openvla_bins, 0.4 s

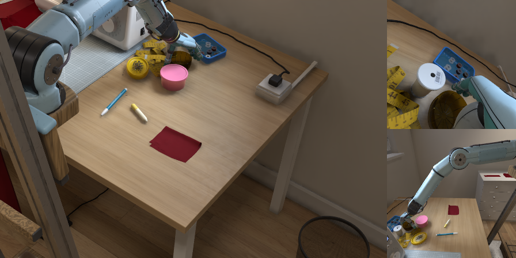R -47 -243 2258, -8 73 67, 79 -36 49, 96, tips 15 -12 123, 21 105 124, 4 106 125, -13 107 122, -29 104 102. Camera 1378, 8 -73 -67

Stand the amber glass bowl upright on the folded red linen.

128 129 129 128 128 128 237 128 134 129 128 123 129 128 123 128 128 124 128 129 125 130
